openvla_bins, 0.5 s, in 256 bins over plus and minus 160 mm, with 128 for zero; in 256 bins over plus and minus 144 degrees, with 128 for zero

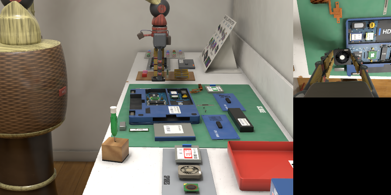R 54 -101 1843, 0 96 27, 2 27 -96, 57. Base. Camera 511, -1 -96 -28

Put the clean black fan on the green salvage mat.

147 131 193 128 128 128 91 128 128 128
